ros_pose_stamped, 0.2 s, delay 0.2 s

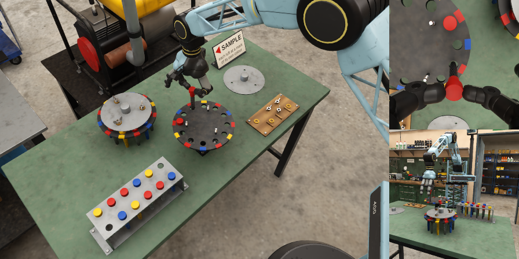R 776 -339 228, 0 0 -100, 94 -33 0, 20, tips 0 -23 157, 30 94 176, 0 20 159, -30 94 176. Base. Camera 499 382 1036, 21 -56 -80, -94 -35 0
pose: {position: {x: 0.7762, y: -0.3394, z: 0.2279}, orientation: {x: 0.815, y: 0.580, z: -0.001, w: 0.000}}
gripper: {position: 0.0201}
thumb: {thumb_x: 0.0000, thumb_y: -0.0229, thumb_z: 0.1573}
index: {index_x: 0.0303, index_y: 0.0942, index_z: 0.1764}
middle: {middle_x: 0.0000, middle_y: 0.0205, middle_z: 0.1594}
ring: {ring_x: -0.0303, ring_y: 0.0943, ring_z: 0.1758}
base: {forward: 0.0000, left: 0.0000, turn_left: 0.000}

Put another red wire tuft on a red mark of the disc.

pose: {position: {x: 0.7751, y: -0.3382, z: 0.1519}, orientation: {x: 0.815, y: 0.580, z: 0.000, w: 0.002}}
gripper: {position: 0.0052}
thumb: {thumb_x: 0.0000, thumb_y: -0.0154, thumb_z: 0.1540}
index: {index_x: 0.0303, index_y: 0.0943, index_z: 0.1764}
middle: {middle_x: 0.0000, middle_y: 0.0084, middle_z: 0.1540}
ring: {ring_x: -0.0303, ring_y: 0.0943, ring_z: 0.1757}
base: {forward: 0.0003, left: 0.0000, turn_left: 0.000}
